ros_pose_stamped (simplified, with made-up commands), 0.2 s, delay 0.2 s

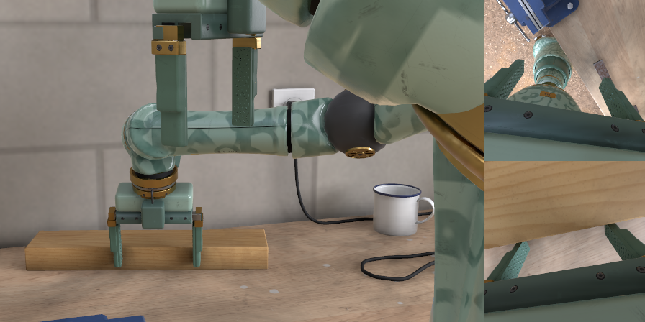R 617 -312 26, 11 -18 -98, -87 -49 0, 110. L 348 -18 300, 0 0 -100, 0 -100 0, 110. Camera 60 479 389, 45 -87 -21, -89 -46 1
right_pose: {position: {x: 0.6172, y: -0.3120, z: 0.0261}, orientation: {x: 0.860, y: -0.500, z: 0.093, w: 0.052}}
right_gripper: {position: 0.1098}
left_pose: {position: {x: 0.3485, y: -0.0181, z: 0.2999}, orientation: {x: -1.000, y: 0.000, z: 0.000, w: 0.000}}
left_gripper: {position: 0.1100}

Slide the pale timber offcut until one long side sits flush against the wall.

right_pose: {position: {x: 0.6309, y: -0.3549, z: 0.0261}, orientation: {x: 0.885, y: -0.445, z: 0.125, w: 0.060}}
right_gripper: {position: 0.1100}
left_pose: {position: {x: 0.3483, y: -0.0185, z: 0.2998}, orientation: {x: -1.000, y: 0.000, z: 0.000, w: 0.000}}
